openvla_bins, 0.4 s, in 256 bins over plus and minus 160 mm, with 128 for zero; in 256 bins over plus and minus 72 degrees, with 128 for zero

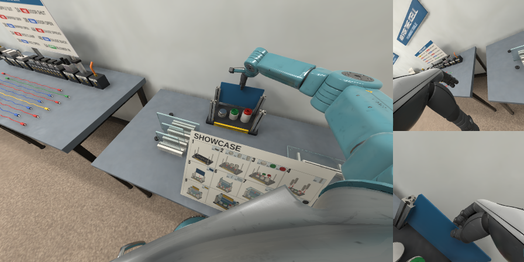R 250 -243 719, 2 57 82, 31 -79 53, 0, tips 15 39 124, 24 54 125, 7 54 126. L -479 -2 227, 0 62 79, 34 74 -58, 96, tips 15 12 123, 21 -106 124, 4 -106 125. Base. Head -20 52. Camera 1390, 0 -62 -79

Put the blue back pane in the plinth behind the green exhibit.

128 142 147 128 128 128 0 128 128 128 128 128 128 128 128 128 128 128 128 128 128 128 255 128 128 128 128 128 128 128 128 128 128 128 128 128 128
